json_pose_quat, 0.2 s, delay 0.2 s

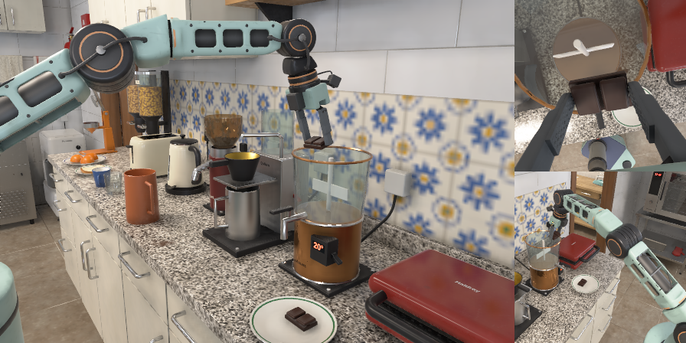R 432 -677 1261, 15 -25 -95, -72 -69 7, 58. Camera -482 -681 1426, 96 15 -25, 16 -99 0
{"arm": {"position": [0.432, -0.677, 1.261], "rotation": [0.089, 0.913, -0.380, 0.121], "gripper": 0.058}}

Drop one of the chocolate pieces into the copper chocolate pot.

{"arm": {"position": [0.464, -0.685, 1.202], "rotation": [0.083, 0.913, -0.380, 0.122], "gripper": 0.074}}
